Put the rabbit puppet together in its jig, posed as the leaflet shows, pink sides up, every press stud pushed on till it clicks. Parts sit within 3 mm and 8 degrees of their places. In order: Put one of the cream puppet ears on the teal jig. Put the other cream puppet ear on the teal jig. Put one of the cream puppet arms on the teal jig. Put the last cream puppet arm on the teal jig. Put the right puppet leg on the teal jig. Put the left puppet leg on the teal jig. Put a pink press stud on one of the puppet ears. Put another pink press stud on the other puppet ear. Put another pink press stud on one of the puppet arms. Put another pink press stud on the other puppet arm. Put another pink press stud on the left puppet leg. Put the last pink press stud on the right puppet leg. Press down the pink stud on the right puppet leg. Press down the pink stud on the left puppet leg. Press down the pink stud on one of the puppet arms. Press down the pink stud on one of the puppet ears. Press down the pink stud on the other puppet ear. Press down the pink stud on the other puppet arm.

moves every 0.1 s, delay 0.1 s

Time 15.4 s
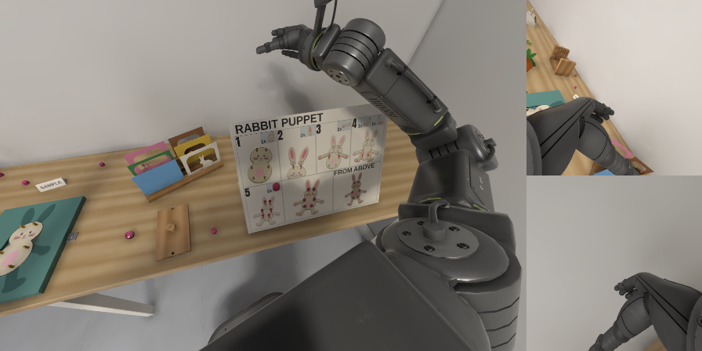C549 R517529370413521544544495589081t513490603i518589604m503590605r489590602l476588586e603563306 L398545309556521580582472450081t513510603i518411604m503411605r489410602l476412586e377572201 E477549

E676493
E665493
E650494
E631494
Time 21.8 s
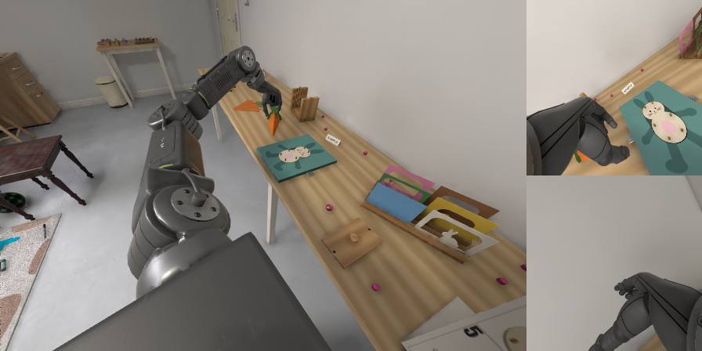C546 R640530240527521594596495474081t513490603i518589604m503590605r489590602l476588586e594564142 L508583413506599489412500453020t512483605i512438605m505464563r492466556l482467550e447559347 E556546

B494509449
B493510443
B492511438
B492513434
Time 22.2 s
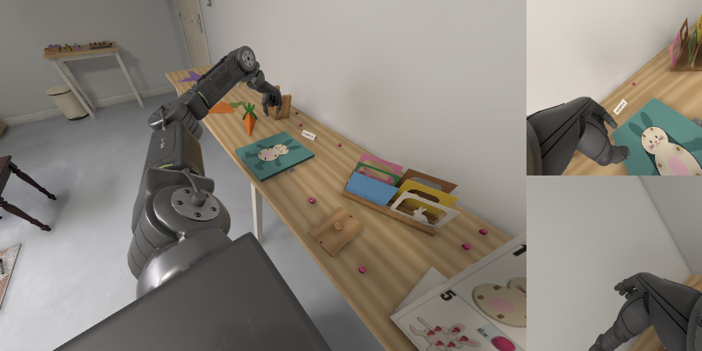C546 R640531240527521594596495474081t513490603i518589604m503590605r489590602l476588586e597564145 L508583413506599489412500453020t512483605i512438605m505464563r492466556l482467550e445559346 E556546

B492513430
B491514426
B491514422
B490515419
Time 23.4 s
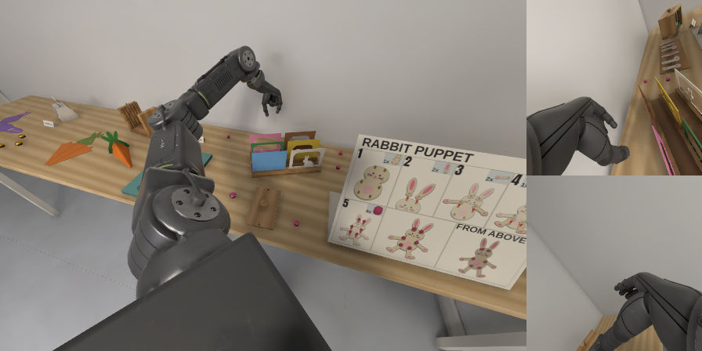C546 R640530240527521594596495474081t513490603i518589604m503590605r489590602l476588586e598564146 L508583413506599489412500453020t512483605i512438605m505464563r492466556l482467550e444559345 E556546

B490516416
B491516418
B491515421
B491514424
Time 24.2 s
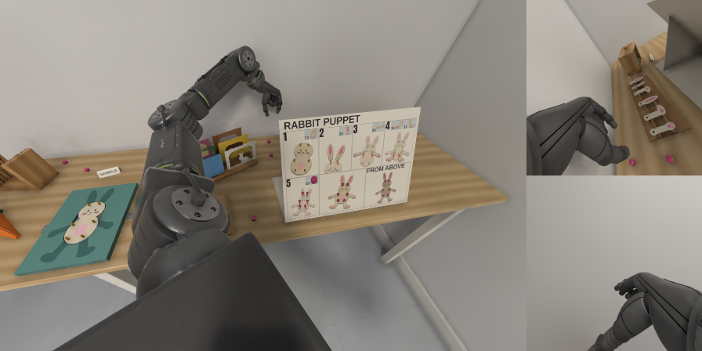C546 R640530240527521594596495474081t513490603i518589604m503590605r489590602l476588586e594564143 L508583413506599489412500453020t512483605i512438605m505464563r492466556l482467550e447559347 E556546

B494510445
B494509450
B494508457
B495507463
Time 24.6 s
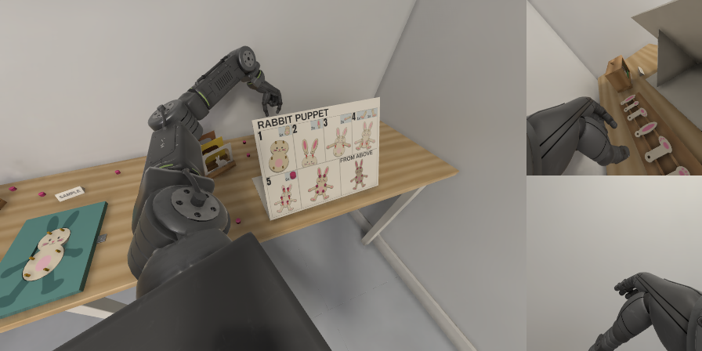C546 R640530240527521594596495474081t513490603i518589604m503590605r489590602l476588586e594564142 L508583413506599489412500453020t512483605i512438605m505464563r492466556l482467550e447559347 E556546

B496506469
B497504475
B498503482
B499502488
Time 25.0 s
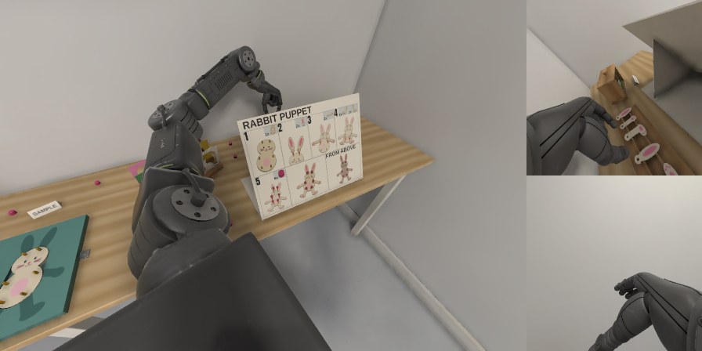C546 R640530240527521594596495474081t513490603i518589604m503590605r489590602l476588586e595564143 L509583413506599489412500453020t512483605i512438605m505464563r492466556l482467550e447559347 E556546

hold
hold
hold
hold
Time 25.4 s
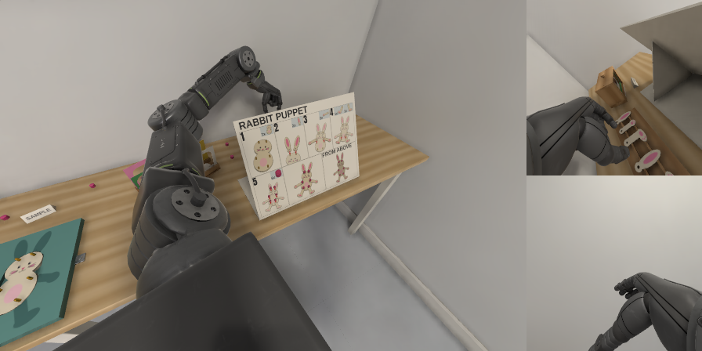C546 R640530240527521594596495474081t513490603i518589604m503590605r489590602l476588586e594564142 L508583413506599489412500453020t512483605i512438605m505464563r492466556l482467550e447559347 E556546

L499510499
L498524500
L497544500
L497558501
L496565501
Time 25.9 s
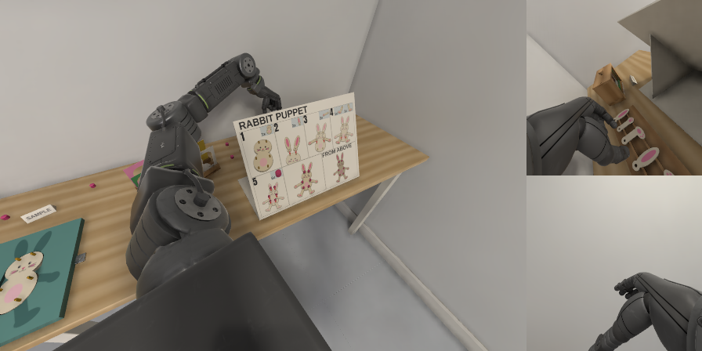C546 R640530240527521594596495474081t513490603i518589604m503590605r489590602l476588586e594564142 L508589413506599489412500453020t512483605i512438605m505464563r492466556l482467550e446559347 E556546

L496562501500499500500
L497549500
L497533499
L499518499
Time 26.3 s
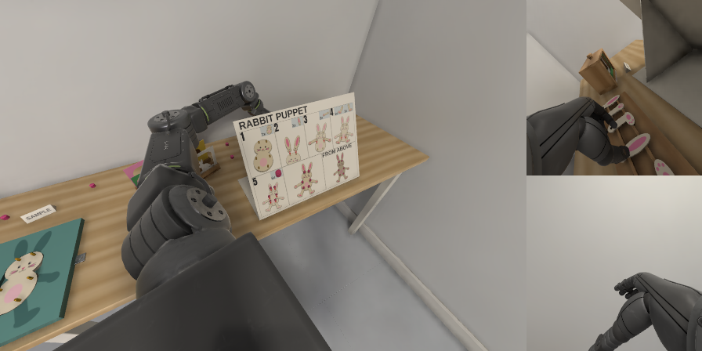C546 R640530240527521594596495474081t513490603i518589604m503590605r489590602l476588586e594564142 L507609414506599489412500452020t512483605i512438605m505464563r492466556l482467550e445563346 E556546

L499509499
hold
hold
hold
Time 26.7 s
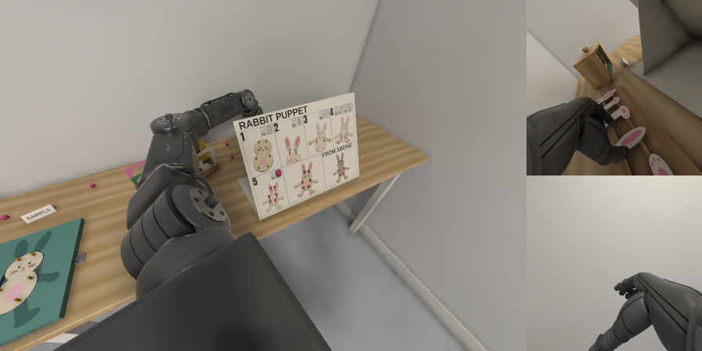C546 R640530240527521594596495474081t513490603i518589604m503590605r489590602l476588586e594564142 L507614414506599489412500452020t512483605i512438605m505464563r492466556l482467550e446565346 E556546

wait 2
L500508498
L501516498
L501521497
L501519498
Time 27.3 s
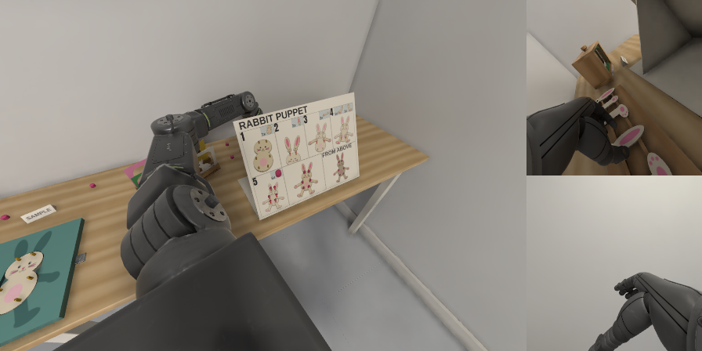C546 R640530240527521594596495474081t513490603i518589604m503590605r489590602l476588586e594564142 L507617414506599489412500452020t512483605i512438605m505464563r492466556l482467550e446566346 E556546

L501512498
L501506498
hold
Lt500495500i500503500
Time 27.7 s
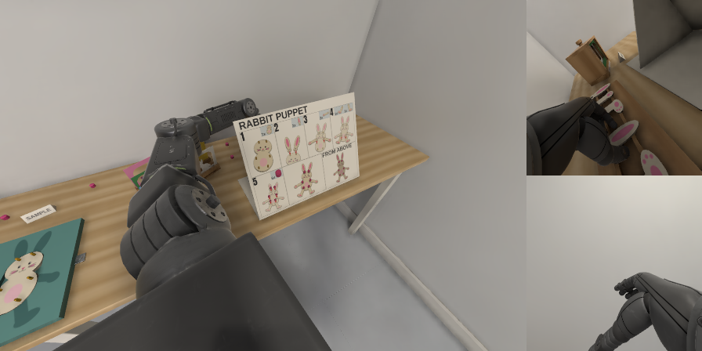C546 R640530240527521594596495474081t513490603i518589604m503590605r489590602l476588586e594564142 L508622413506599489412500452020t512483605i512438605m505464563r492466556l482467550e447568345 E556546

Lt500493500i500505500
Lt500493500i500505500
Lt500494500i500505500
Lt500494500i500505500
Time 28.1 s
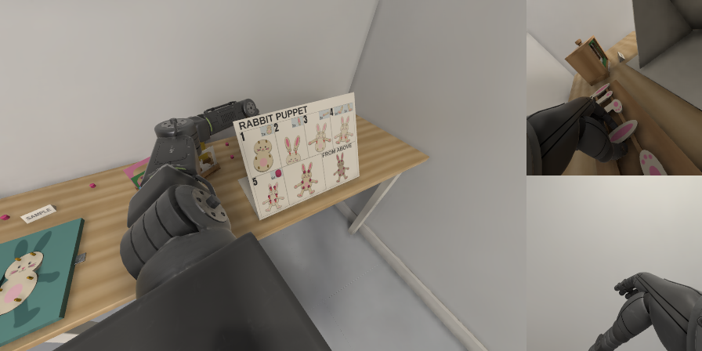C546 R640530240527521594596495474081t513490603i518589604m503590605r489590602l476588586e594564142 L508622413506599489412500452013t512478605i513441605m505464563r492466556l482467550e447568345 E556546

Lt500497499i500503499
Lt501491497i501509498m500500498r500500498l500500499
Lt501485495i502514496m500500497l500500498
Lt502483494i503516495r500500497l501500498
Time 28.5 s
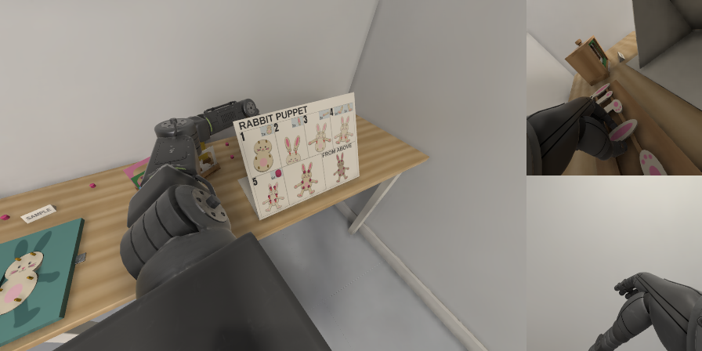C546 R640530240527521594596495474081t513490603i518589604m503590605r489590602l476588586e594564142 L508622413506599489412500452010t512475605i512443605m505464563r492466556l482467550e447568346 E556546

Li503517494m500500497l501500498
Lr500500498l501500498
Lm500500497r500500498
Li502516495r500500498l500500498
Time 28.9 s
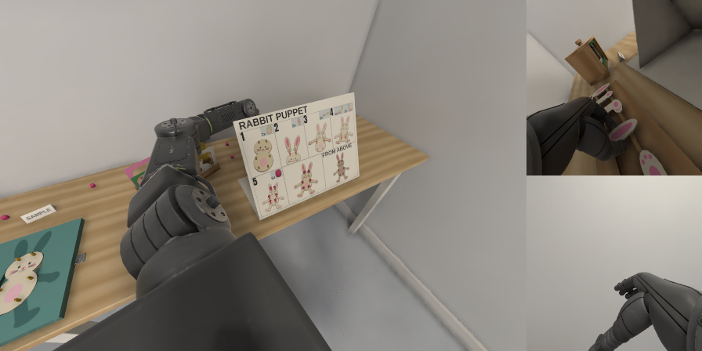C546 R640530240527521594596495474081t513490603i518589604m503590605r489590602l476588586e594564142 L508622413506599489412500452008t513474604i513444605m505463558r492466552l483467547e447568345 E556546

hold
Lt502483494m500500497r500500498l500500498
hold
hold
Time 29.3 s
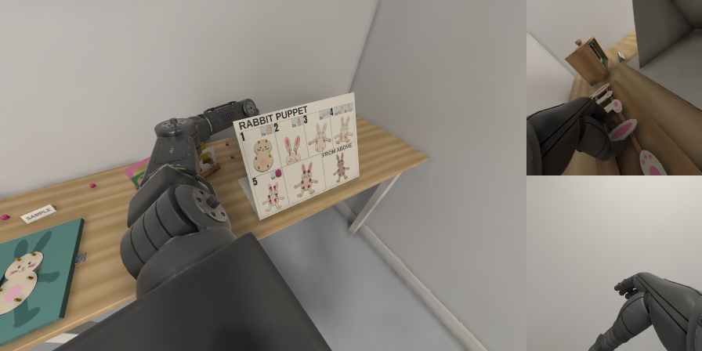C546 R640530240527521594596495474081t513490603i518589604m503590605r489590602l476588586e594564142 L508622413506599489412500452008t513474604i513444605m505463556r492467550l482467545e447568345 E556546

L499490499t501484495m500499498r500499498l500499499
L499480499
L499468499
L500462499
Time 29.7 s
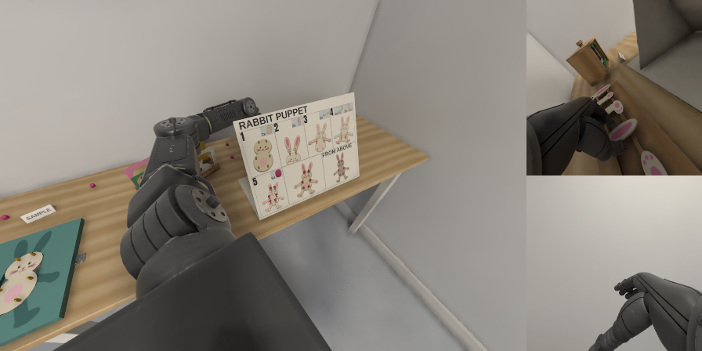C546 R640530240527521594596495474081t513490603i518589604m503590605r489590602l476588586e594564142 L508620413506599489412500452008t513474604i513444605m505463553r492466548l482466544e446567345 E556546

L499465499
L500473499r499499499l500499499
L499483499
hold
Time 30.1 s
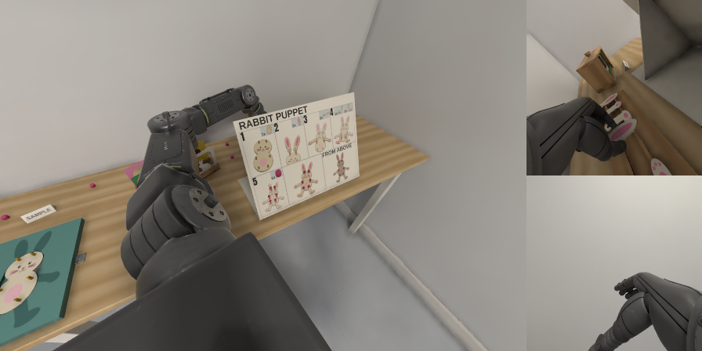C546 R640530240527521594596495474081t513490603i518589604m503590605r489590602l476588586e594564142 L508609413506599489412500452008t512474604i513444605m505462553r492465548l482465543e445563346 E556546

hold
hold
hold
hold
R499496499e500497501 L500496499e500495500
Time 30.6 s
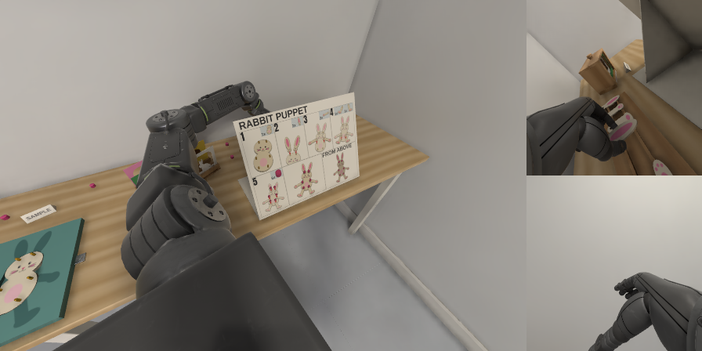C546 R640530240527521594596495474081t513490603i518589604m503590605r489590602l476588586e594564142 L508607413506599489412500452008t512474604i513444605m505462553r491465547l482465543e445563346 E556546

R499491499e500492501 L500491499e500489500
R499483499e500484501 L500483499e500482500
R500476498e500477500 L499475499e500476500
R500469498e502473502 L499468498e500473500
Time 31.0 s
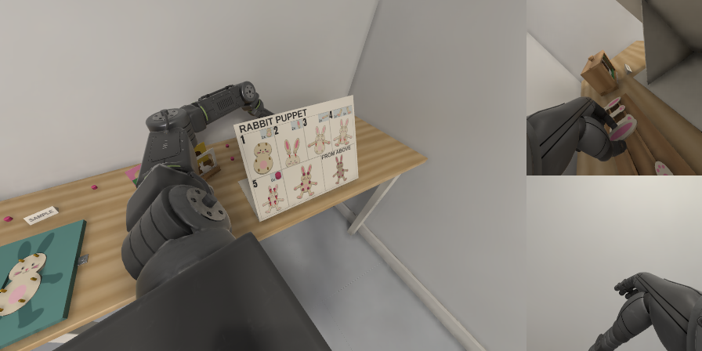C546 R640530240527521594596495474081t513490603i518589604m503590605r489590602l476588586e594565143 L508607413506599489412500452008t512474604i513444605m505462553r491465547l482465543e445563346 E556546

R500466498e503473504 L499466498e500472500
R499468499e502473503 L500467499e501473500
R499468499e502472502 L500468499e501472500
R499471499e501472501 L500471499e501473500
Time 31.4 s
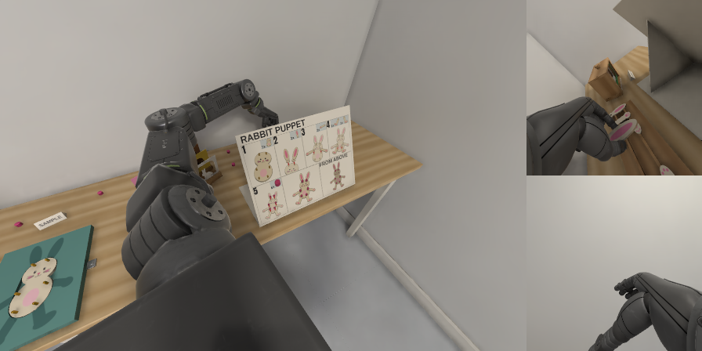C546 R640529240527521594596495474081t513490603i518589604m503590605r489590602l476588586e595565143 L508606413506599489412500452008t512474604i513444605m505462553r491465547l482465543e444563346 E556546

R500473498e500474500 L499473499e500474500
R500476498e500475500 L499475499e501476500
R500475498e500476501 L499474499e501476500
R499474499e500474501 L500473499e501474500
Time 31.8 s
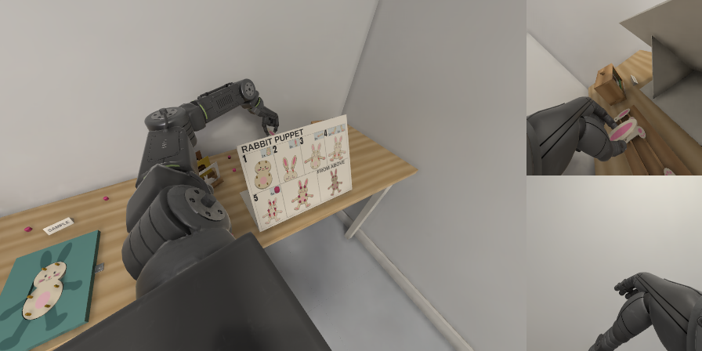C546 R640528240527521594596495474081t513490603i518589604m503590605r489590602l476588586e595565143 L507605413506599489412500452008t512474604i513444605m505462553r491465547l482465543e444562346 E556546

R499472499e500472501 L500471499e501472500
R499470499e500471500 L500470499e501471500
R499469498e501470501 L500468499e501470500
R499471498e501473501 L499471498e500473500
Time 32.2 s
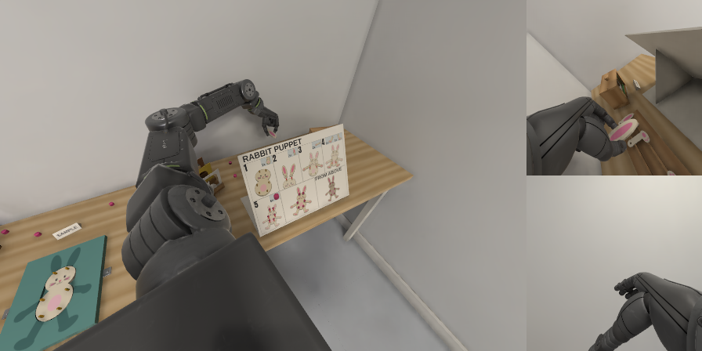C546 R640529240527521594596495474081t513490603i518589604m503590605r489590602l476588586e595565143 L508606413506599489412500452008t512474604i513444605m505462553r491465547l482465543e444563346 E556546

R500475498e500475500 L499474498t503484495r500499500e500476500
R500479499e499476499 L499478498e500478500
R500484499e498478497 L500483499e501480500
Re498486498 L500490499e501487500
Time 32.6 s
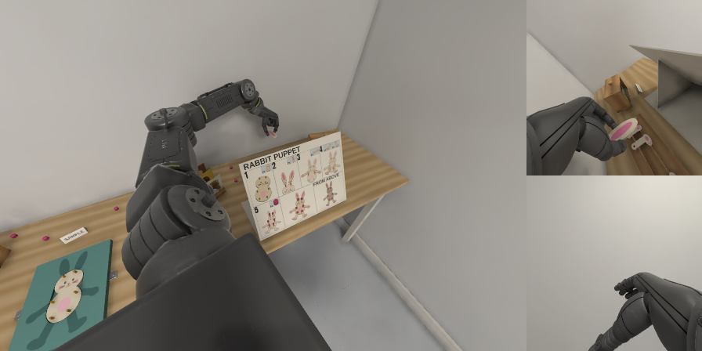C546 R640529240527521594596495474081t513490603i518589604m503590605r489590602l476588586e595565143 L508606413506599489412500452008t514474604i513444605m505462553r491464547l482465543e444562346 E556546

hold
hold
hold
hold
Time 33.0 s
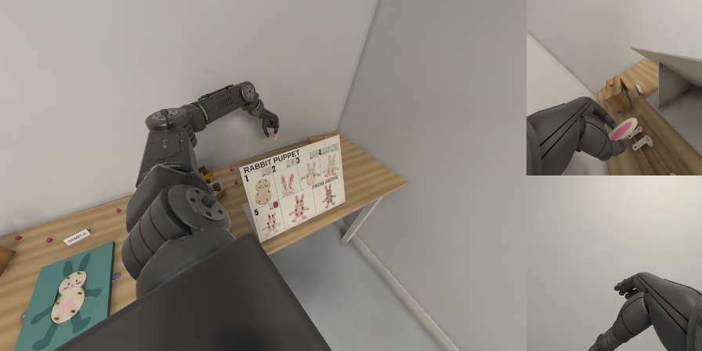C546 R640530240527521594596495474081t513490603i518589604m503590605r489590602l476588586e594564142 L508607413506599489412500452008t514474604i513444605m505462553r491464547l482465543e444562346 E556546

B501499503
Lt500484495 B502498510
B503496520
B505494530
B508492540
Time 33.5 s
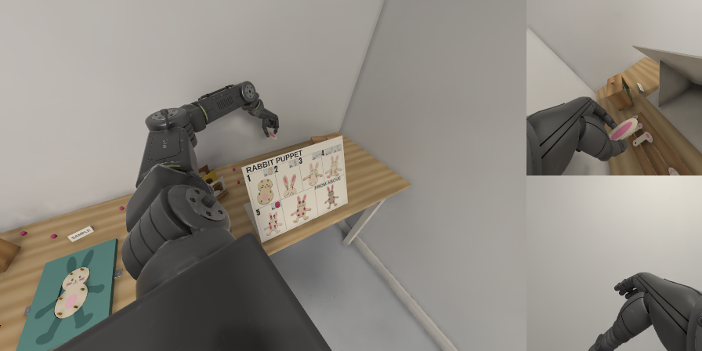C546 R640530240527521594596495474081t513490603i518589604m503590605r489590602l476588586e595564142 L508607413506599489412500452008t513474604i513444605m505462553r491464547l482465543e445562346 E556546

B510491550
B511489558
B512488565
B513487571
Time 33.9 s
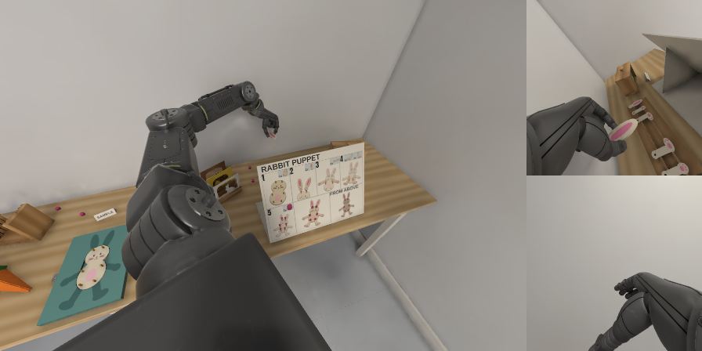C546 R641530240527521594596495474081t513490603i518589604m503590605r489590602l476588586e594564142 L508607413506599489412500452008t513474604i513444605m505462553r491464547l482465543e444562346 E556546

B514486576
L499499499 B515485579
B516485582
B516485583
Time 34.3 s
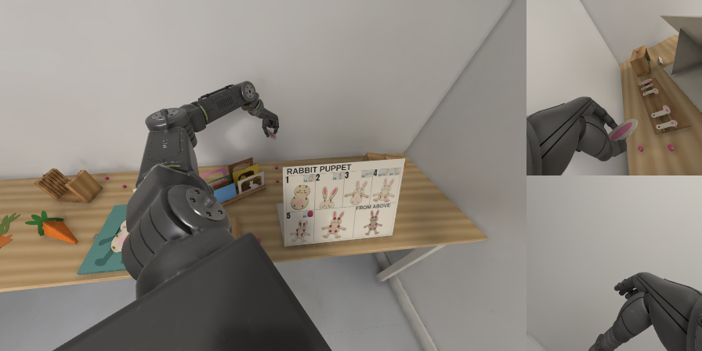C546 R640530240527521594596495474081t513490603i518589604m503590605r489590602l476588586e595564142 L508607413506599489412500452008t513474604i513444605m505462553r491464547l482465543e445562346 E556546

B516485582
B516485580
B515485578
B514486574
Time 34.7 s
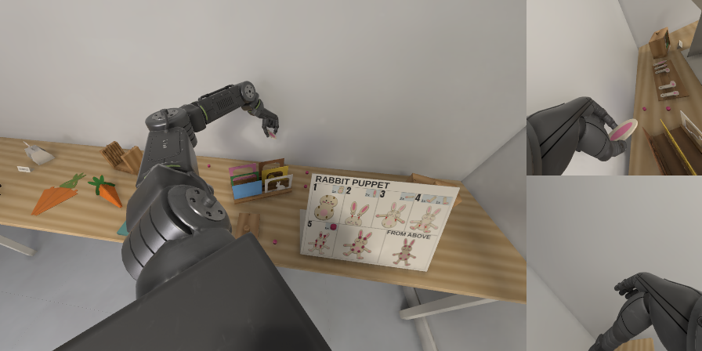C546 R640530240527521594596495474081t513490603i518589604m503590605r489590602l476588586e594564142 L508607413506599489412500452008t513474604i513444605m505462553r491464547l482465543e444562346 E556546

B513487568
B512489561
B510490553
B508492545
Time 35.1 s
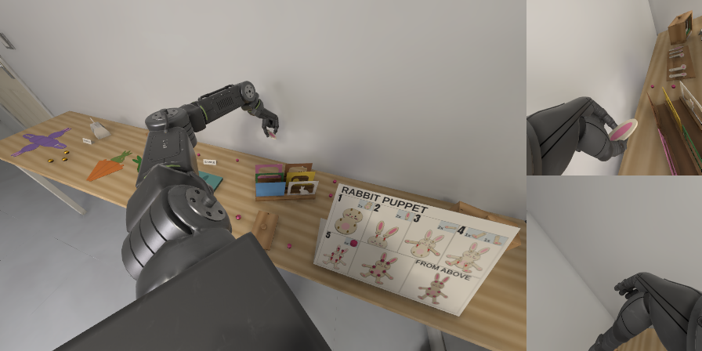C546 R640530240527521594596495474081t513490603i518589604m503590605r489590602l476588586e594564142 L507607413506599489412500452008t513474604i513444605m505462553r491464547l482465543e444562346 E556546

B506493536
B505495526
B503497515
hold
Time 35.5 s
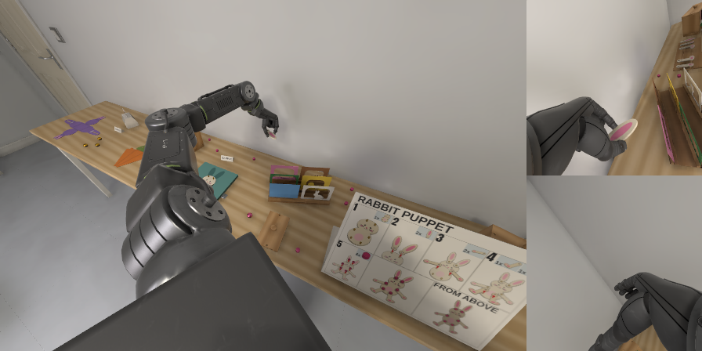C546 R640530240527521594596495474081t513490603i518589604m503590605r489590602l476588586e594564142 L507607413506599489412500452008t513474604i513444605m505462553r491464547l482465543e444562345 E556546

hold
hold
hold
hold
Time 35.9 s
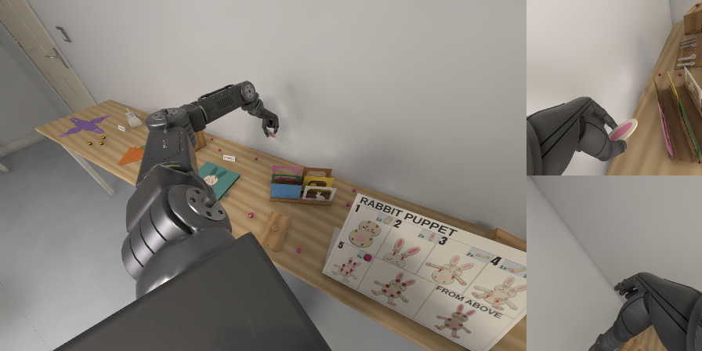C546 R640530240527521594596495474081t513490603i518589604m503590605r489590602l476588586e594564142 L508607413506599489412500452008t513474604i513444605m505462553r491464547l482465543e444562346 E556546

L495502498500495500500
L488507498500489500500
L476513498500479500500
L467518498500470500500
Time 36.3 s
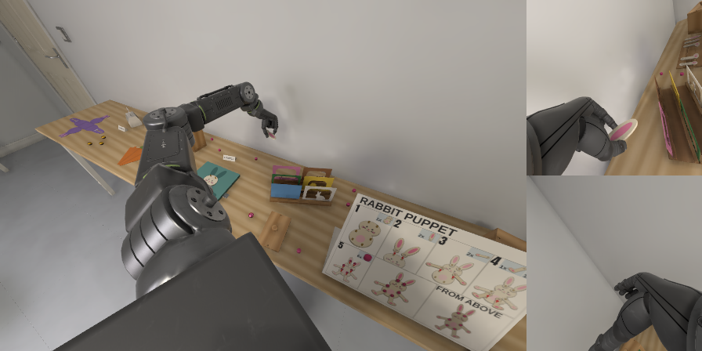C546 R640530240527521594596495474081t513490603i518589604m503590605r489590602l476588586e594564142 L507608413506599489413500450008t513474604i513444605m505462553r491464547l482465543e442560345 E556546

L460522498500463500500
L457525498500459500500
L456527497500458500500
L456527497500458499500
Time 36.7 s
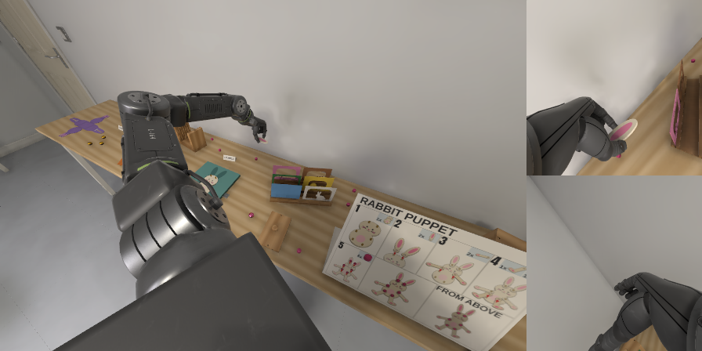C546 R640530240527521594596495474081t513490603i518589604m503590605r489590602l476588586e595564142 L495615413509599492439499420008t513474604i513444605m505462553r491464547l482465543e435549341 E556546

L456526497501458499500
L456526497501457499500
L456526497501457499500
L456526498501456500500
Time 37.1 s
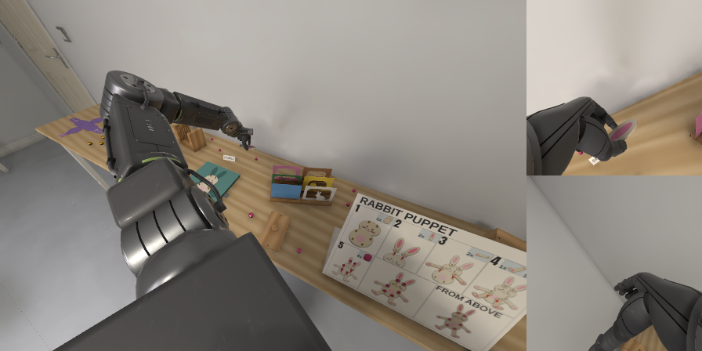C546 R641530240527521594596495474081t513490603i518589604m503590605r489590602l476588586e595564142 L481624413512599497482500402008t513474604i513444605m505462553r491464547l482465543e433541339 E556546

L456526499501456500500
L456527499500456500500
L456527499500456500500
L456527498500456500500
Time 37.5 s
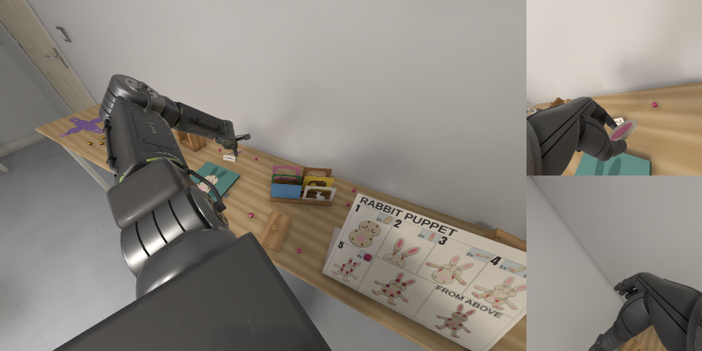C546 R641530240527521594596495474081t513490603i518589604m503590605r489590602l476588586e595564143 L467633412512599504530500404008t513474604i513444605m505462553r491464547l482465543e433544339 E556546

L456527498500456501500
L456527498500456501500
L456527498500456501500
L458526498500458501500
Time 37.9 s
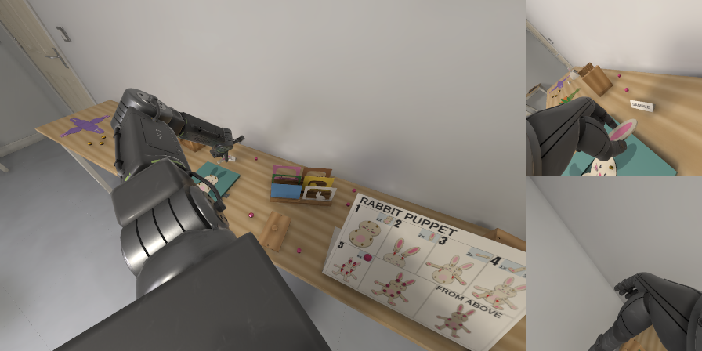C546 R641530240527521594596495474081t513490603i518589604m503590605r489590602l476588586e595564142 L452642412509599509570499429008t513474604i513444605m505462553r491464547l482465543e434551341 E556546

L465522497500464501500
L473517497500472500500
L482511497500481500500
L489507498500488500500
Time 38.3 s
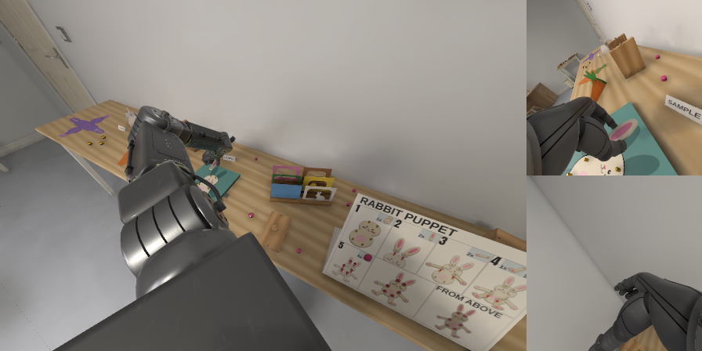C546 R641530240527521594596495474081t513490603i518589604m503590605r489590602l476588586e595564142 L441649412505599512592500460008t513474604i513444605m505462553r491464547l482465543e437561342 E556546

hold
hold
hold
hold
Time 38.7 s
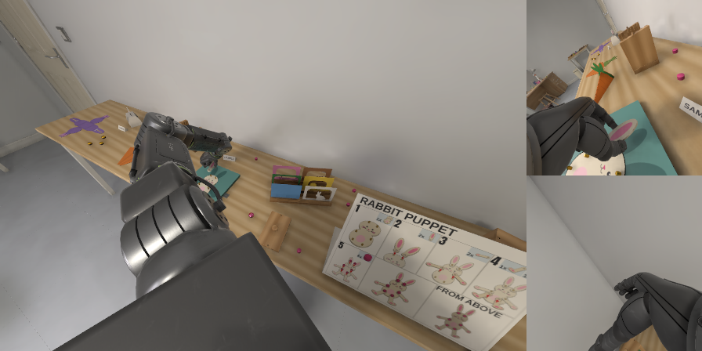C546 R641530240527521594596495474081t513490603i518589604m503590605r489590602l476588586e595564142 L437652412504599512596500473008t513474604i513444605m505462553r491464547l482465543e438564342 E556546

hold
L499505499
L499511500
L499517500
L499518500
